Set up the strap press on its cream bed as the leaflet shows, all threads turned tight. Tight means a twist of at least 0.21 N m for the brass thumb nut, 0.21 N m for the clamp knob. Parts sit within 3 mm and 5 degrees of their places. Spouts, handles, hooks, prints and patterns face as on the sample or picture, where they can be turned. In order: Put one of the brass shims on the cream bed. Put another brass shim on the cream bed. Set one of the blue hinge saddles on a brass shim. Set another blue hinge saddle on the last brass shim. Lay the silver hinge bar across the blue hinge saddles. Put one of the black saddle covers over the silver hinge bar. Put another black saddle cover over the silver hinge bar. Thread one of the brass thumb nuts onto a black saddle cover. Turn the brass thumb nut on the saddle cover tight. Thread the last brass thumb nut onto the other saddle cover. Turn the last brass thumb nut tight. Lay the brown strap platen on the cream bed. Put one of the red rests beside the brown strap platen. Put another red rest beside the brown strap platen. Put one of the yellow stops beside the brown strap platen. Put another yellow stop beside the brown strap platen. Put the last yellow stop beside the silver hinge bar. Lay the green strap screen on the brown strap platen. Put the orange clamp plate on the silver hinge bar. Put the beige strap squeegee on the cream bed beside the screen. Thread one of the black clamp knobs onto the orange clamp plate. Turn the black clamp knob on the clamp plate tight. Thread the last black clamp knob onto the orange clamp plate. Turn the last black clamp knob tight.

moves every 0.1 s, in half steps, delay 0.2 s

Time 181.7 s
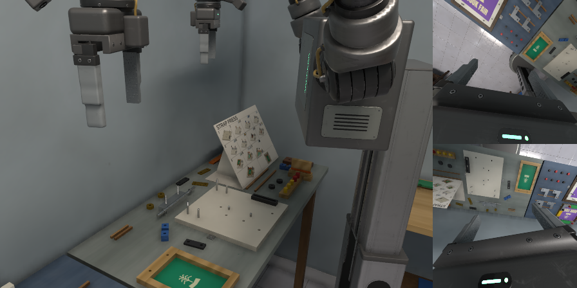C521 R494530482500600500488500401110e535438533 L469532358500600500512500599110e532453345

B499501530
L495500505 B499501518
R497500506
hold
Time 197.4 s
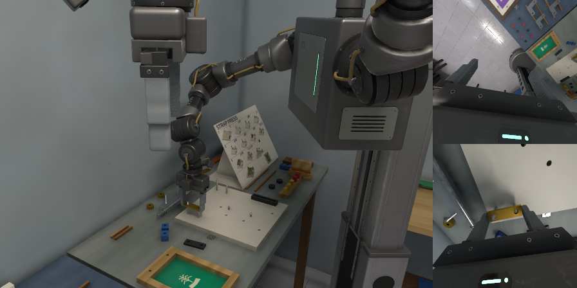C521 R481662514499600501587501450070e491559564 L486532343500600500498500600110e549453338

R503504505
R500504502498498498500
R494504499
R495500495500500500500
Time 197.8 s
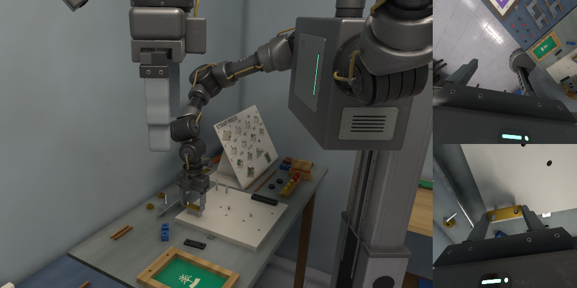C521 R481662515499600501587501450070e491559565 L486532343500600500498500600110e549453338

R497498491
R501498492
R505498495
R503500496
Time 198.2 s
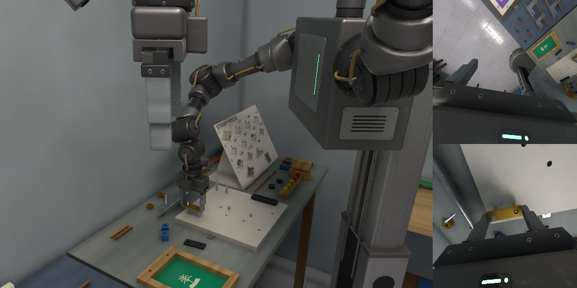C521 R481663514500600501587500450070e491559564 L486532343500600500498500600110e549453338

R500500500
R498504500
R498508500
hold
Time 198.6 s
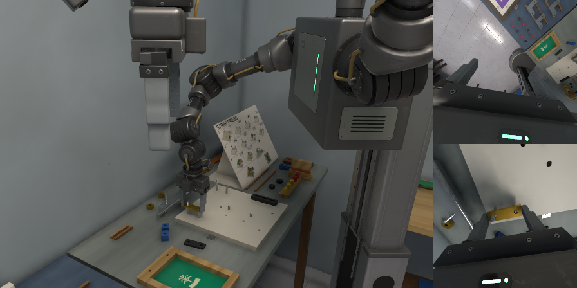C521 R481663514500600500587500451070e491559564 L486532343500600500498500600110e549453338

hold
hold
hold
R500504498
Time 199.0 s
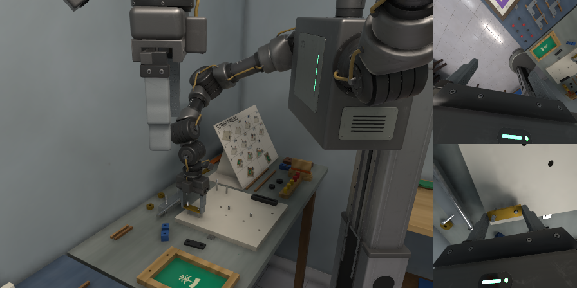C521 R481664514500600500587500451070e491560564 L486532343500600500498500600110e549453338

R500510498
R500518500
R498524500
R500524498
R500520498
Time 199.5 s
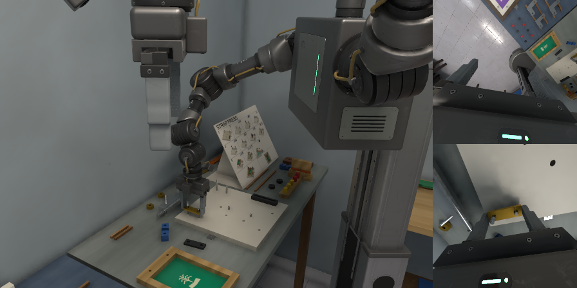C521 R481666514500600500587500451070e492561563 L486532343500600500498500600110e549453338

R500514500
R500510498500500500510
R500506498500500500508
hold
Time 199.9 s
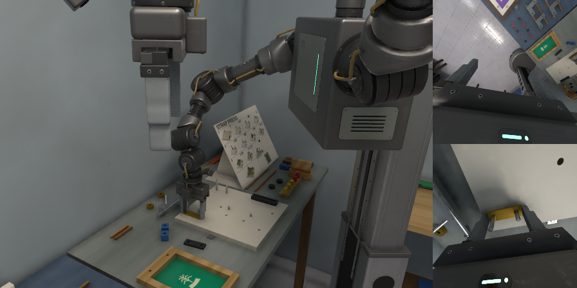C521 R481671514500600500587500451070e493564562 L486532343500600500498500600110e549453338

hold
R498504502
R500496502
R501486506500502500500
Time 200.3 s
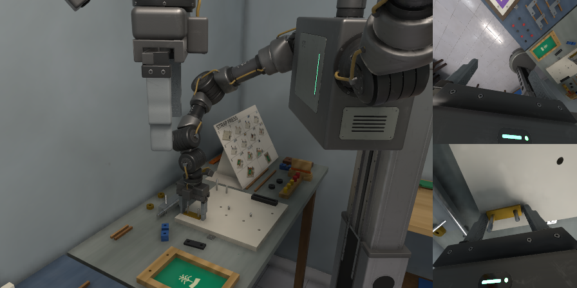C521 R481671514500600500587500451077e493564562 L486532343500600500498500600110e549453338

R514482525500510500500
R526480549500522500500e517484554
R536476577500540500500e533478581
R536472601500554500492e550474600
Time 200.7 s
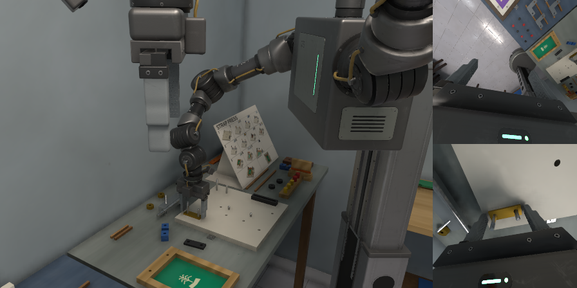C521 R482669516500600500585500448078e493563565 L486532342500600500498500600110e549453338

R530472610500562500500e560472601
R523472615500570500500e565468596
R514476614500574500500e567464588
R505480614500576500500
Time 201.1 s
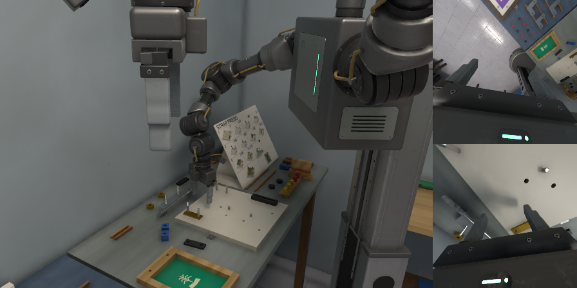C521 R489663536500600500560500420075e503558585 L486532343500600500498500600110e549453338

R497486617500578500500
R491492616500576500500
R481502612500570500500
R474510609500566500500
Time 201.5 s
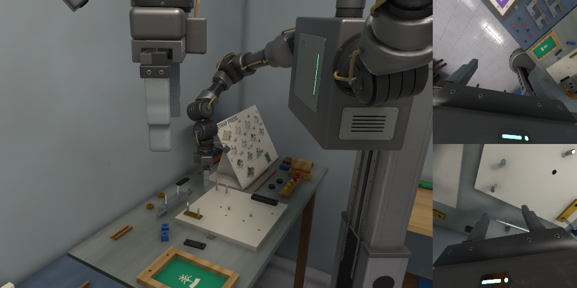C521 R490658562500600500506500400070e518551602 L486532343500600500498500600110e549453338

R473518593500556500500
R470522574500544500500e497506495
R470526558500534500500e486512488
R472528548502526500500
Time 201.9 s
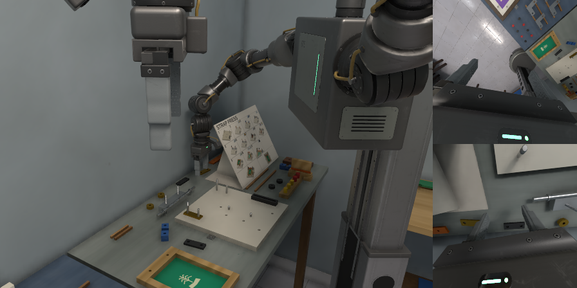C521 R485660585500600500457500409070e525549607 L486532343500600500498500600110e549453338

R480524535502518500500
R486516522500510500500
R494508509500504500500
R498502502
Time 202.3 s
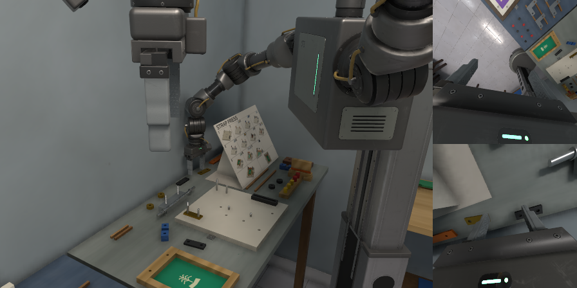C521 R479666596500600500439500421070e522553604 L486532343500600500498500600110e549453338

hold
hold
R505500505500500500522
R514500514
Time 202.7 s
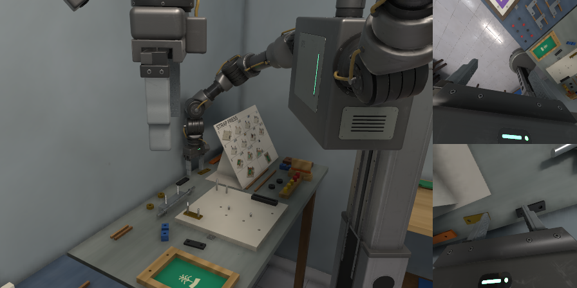C521 R478667597501600500438500422070e521554603 L486532343500600500498500600110e549453338

R524500528
R530500539
R532498550
R528498553
